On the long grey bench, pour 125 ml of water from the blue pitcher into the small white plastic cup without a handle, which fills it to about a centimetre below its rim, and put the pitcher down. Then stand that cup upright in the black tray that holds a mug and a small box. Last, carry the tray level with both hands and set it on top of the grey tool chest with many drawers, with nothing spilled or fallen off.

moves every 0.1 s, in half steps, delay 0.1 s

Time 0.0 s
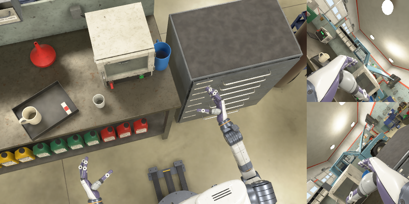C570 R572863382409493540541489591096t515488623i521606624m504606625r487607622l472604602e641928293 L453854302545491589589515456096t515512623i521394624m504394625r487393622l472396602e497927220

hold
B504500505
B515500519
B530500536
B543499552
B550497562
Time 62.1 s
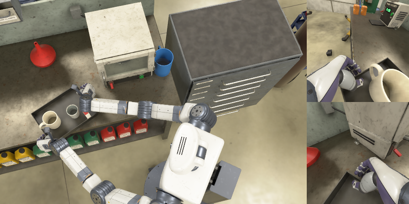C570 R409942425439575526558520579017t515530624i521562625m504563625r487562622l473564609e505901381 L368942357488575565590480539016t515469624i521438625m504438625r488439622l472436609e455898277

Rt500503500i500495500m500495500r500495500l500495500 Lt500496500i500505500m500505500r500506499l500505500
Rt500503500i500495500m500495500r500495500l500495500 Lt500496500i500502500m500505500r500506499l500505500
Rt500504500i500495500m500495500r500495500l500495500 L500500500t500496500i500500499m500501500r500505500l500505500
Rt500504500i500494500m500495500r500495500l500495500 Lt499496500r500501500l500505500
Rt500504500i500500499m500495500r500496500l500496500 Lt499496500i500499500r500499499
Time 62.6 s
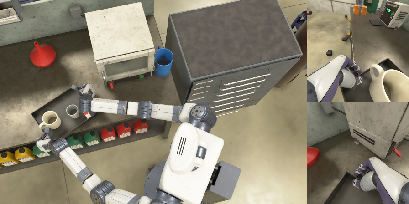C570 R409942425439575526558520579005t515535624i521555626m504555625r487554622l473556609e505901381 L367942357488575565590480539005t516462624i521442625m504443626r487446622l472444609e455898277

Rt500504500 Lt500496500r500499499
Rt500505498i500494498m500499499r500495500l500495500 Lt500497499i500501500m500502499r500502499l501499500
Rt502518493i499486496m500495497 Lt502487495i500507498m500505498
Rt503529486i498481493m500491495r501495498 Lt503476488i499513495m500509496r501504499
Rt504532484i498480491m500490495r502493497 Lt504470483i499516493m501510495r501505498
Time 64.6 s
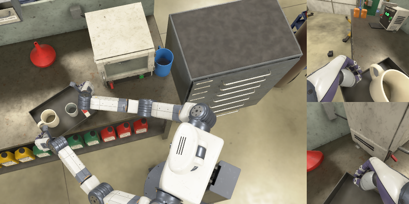C570 R409932425439575526558520579000t515539624i520552626m505551625r488549622l473549609e506900383 L368932356487575564589480541000t516457623i523443625m505443625r488445622l473446609e453897274

R505436492500490500500 L529434480502490500500
R509428489498488502500 L538428475502490500500r501506497
R511422487498486502500 L542422471500488498500
R511420485500484502500 L548420468500486498500e496502474
R511422483500484500500 L548420466500486500500e494498476
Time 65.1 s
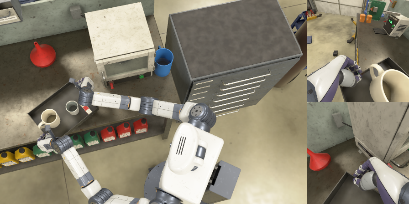C570 R411916423437575520550520584000t516538624i521552626m505551625r488548622l473549609e507900387 L376916350482575563585480549000t516457623i523444624m505444625r488446622l473446609e453899268

R509428485498486500500 L548424468502486500500e497498482
R509430485498486500500 L544428471502486500500e495496492
R507438487498486502500 L540436475500488498500
R507446489500488502500e499488516 L535444479500490498500
R505456490500490500500 L529452484502492500500
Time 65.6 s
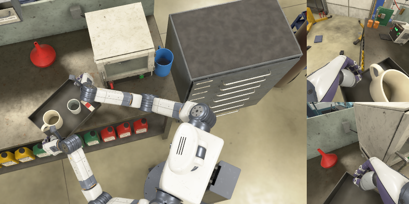C570 R412899419435575512540520590000t516538624i521552626m505551625r488548622l473549609e507898390 L386900343474575560579480558000t516457623i523444624m505444625r488446621l473446609e452899264

R505462492500492500500 L525458484502494500500
R505472492498494500500 L519468487500494500500
R504480494 L513476491
R504488498 L508486495
hold
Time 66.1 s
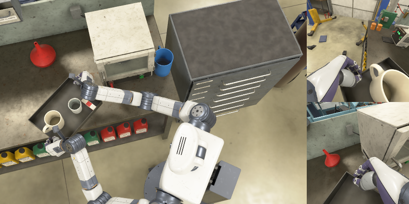C570 R413892417434575509536520591000t516538624i521552626m505551625r488548622l473549609e507895392 L391893340471575559576480562000t516457623i523444624m505444625r488446621l473446609e452898264

hold
Ri497479489m500494497r500496498
hold
R502496498498498500500 L502494500502500498500
hold
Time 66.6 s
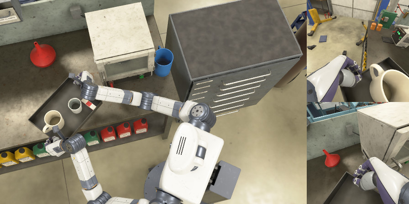C570 R413892417435575509536520591000t516538624i522551626m504551625r487548622l473549609e506895392 L391892340471575559576480562000t516457623i523444624m505444625r488446621l473446609e452898264

hold
hold
hold
hold
hold
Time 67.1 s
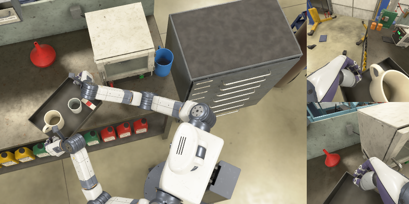C570 R413892417435575509535520591000t516538624i522552626m504551625r487548622l473549609e506895392 L391892340472575559576480562000t516457623i523444624m505444625r488446621l473446609e452898264

hold
Ri497478489m500495498r501496498
Lt504471485 B499501500
B495507497
R504496498 L504496498 B487516492
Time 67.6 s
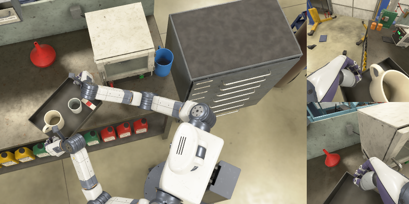C570 R413892417435575508535520591000t515538624i521552626m504551625r487548622l473549609e506895392 L391892340472575559576480562000t516457623i523444624m505444625r488446621l473446609e452898264

B477527487
B470536484
B464543481
B459546478
B457546477
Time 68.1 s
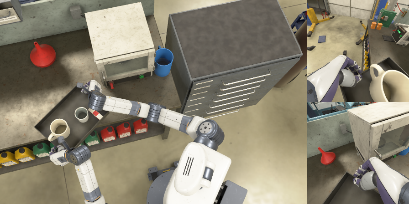C570 R426892403435575512540520589000t515538624i520552626m504551625r487548622l473549609e516895375 L399892327475575561579480558000t516457623i523444624m505444625r488446621l473446609e455898251

B459544478
B462540480
B468532484
B475523488
B485514492
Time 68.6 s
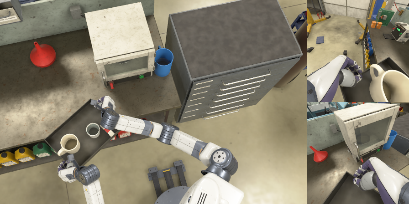C570 R443892384436575517546520586000t515538624i520552626m504551625r487548622l473549609e531895349 L411892310479575563583479552000t516457623i523444624m505444625r488446621l473446609e461898229

hold
B499500494
B499500486
Lt505471485r500507497 B498502475
Ri498477489 B497503466
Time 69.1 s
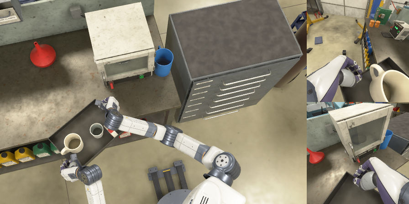C570 R448893387437575519550520584000t515538624i520552626m504551625r487548622l473549609e536895345 L414893314482575563585479549000t516457623i523444624m505444625r488446621l473446609e462898228

B496504457
B495504449
B494504442
B493505436
B492505430
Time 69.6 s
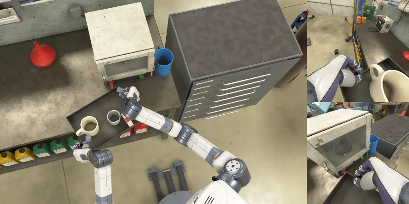C570 R477892403441575530564520574000t516538624i522552626m504551625r487548622l473549609e554895347 L430892338494575565592479533000t516457623i523444624m505444625r487446621l473446609e461898244

Lr502508496 B492504425
Ri497477488m501496498 B492504421
B492504418
Lr501506497 B491503418
B492502418
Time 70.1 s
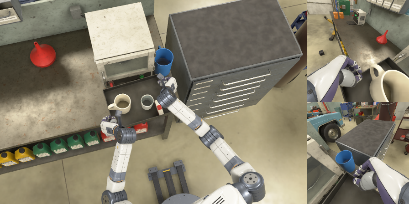C570 R529892419452575546582520553000t516538624i521551626m505551625r487548622l473549609e585895344 L465892370512575565598480505000t516457623i523444624m505444625r488446621l473446609e468898270

B492502417
B492501419
B493501423
B494500426
B494499431
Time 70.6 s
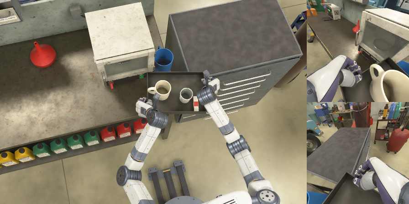C570 R586892420468575558594520526000t516538624i521551626m505551625r487548622l473549609e618895331 L511892392531575558595480476000t516457623i523444624m505444625r488446621l473446609e484898296

B495500437
Ri497476487 B496500444
B497499451
B497499460
B498500468
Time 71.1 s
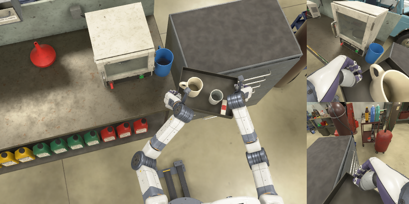C570 R626892412481575563598520506000t516538624i522551626m505551625r487548622l473549609e640895317 L547892400542575550588480457000t516457623i523444624m505444625r488446621l473446609e501898313

B499500478
B499500487
B501500495
B508502499
B519507499
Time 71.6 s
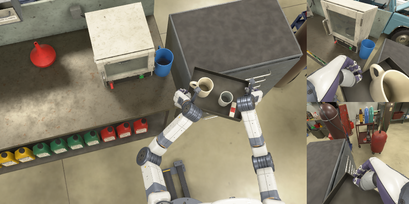C570 R637892408485575564598520500000t516538624i522551626m505551625r487548622l473549609e646895312 L557892401545575548585480451000t516457623i523444624m505444625r488446621l473446609e508898317

B531511498
B542514497
B550517497
B557519496
B561521496
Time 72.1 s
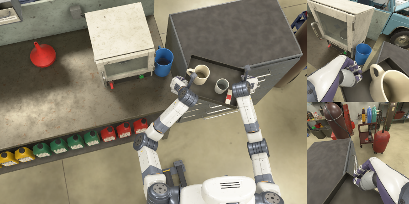C570 R633892428485575564598520499000t516538624i522551626m505551625r487548622l473549609e642895329 L553892422546575547585480451000t516457623i523444624m505444625r488446621l473446609e504898335

B562522495
B563522496
Rt504532484i497475487m500497499 B560521496
B556520496
B549518496
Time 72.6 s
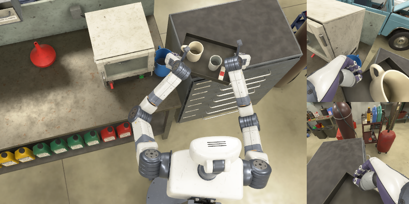C570 R627893462486575564598520497000t516538624i521551626m505551625r487548622l473549609e635895362 L547893456547575546584479449000t516457623i523444624m505444625r488446621l473446609e496898370

B542516497
B532512498
hold
hold
hold
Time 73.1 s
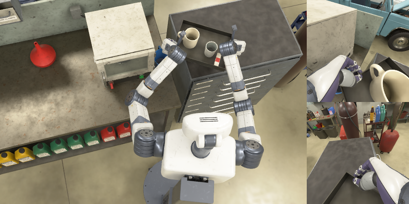C570 R623893479487576564598520497000t516538624i521551626m505551625r487548622l473549609e630895381 L543893475547576546583479449000t516457623i523444624m505444625r488446621l473446609e492898391

hold
hold
hold
hold
Lt504472485m500512494r500507496
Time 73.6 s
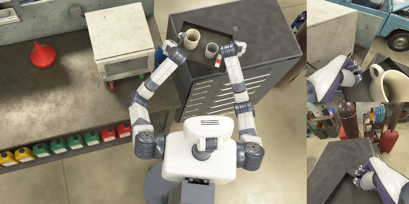C570 R624893477487575564598520497000t516538624i521551626m505551625r487548622l473549609e630895380 L544893473547575546583479449000t516457623i523444624m505444625r488446621l473446609e492898390

hold
hold
hold
hold
hold
